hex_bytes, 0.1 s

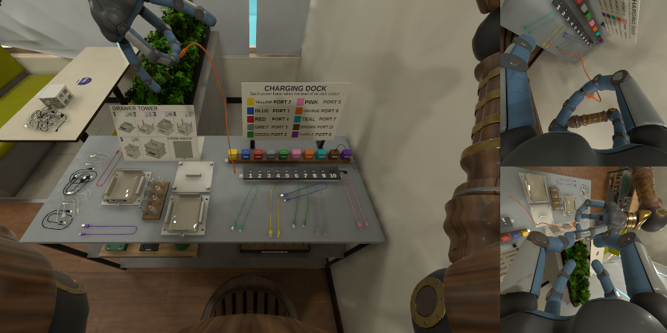R -57 75 512, -71 71 0, -50 -50 71, 56, tips 0 -38 179, 38 0 179, 0 38 179, -38 0 179. L -173 236 498, 66 75 4, -6 0 100, 5, tips 0 12 163, 115 0 177, 0 -13 162, -116 0 177. Base. Head 0 54. Camera 884, 0 81 58, 100 0 0

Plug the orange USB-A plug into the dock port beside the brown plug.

80D7FB880800800800B618008008008008008008008008008008008008138257838257FA832FFF800800800800800800800800800800800800800800800800800
